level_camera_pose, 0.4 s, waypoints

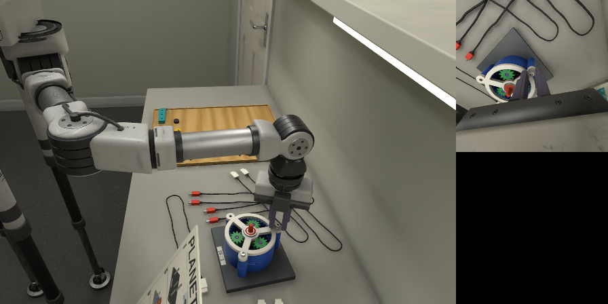R 123 547 492, 1 100 -1, 97 -1 -23, 15. Base. Camera 641, 1 59 81, 100 -2 0
R531637373501600499597499477015 B500500500

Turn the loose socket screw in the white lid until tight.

R531637373500600499577501564015
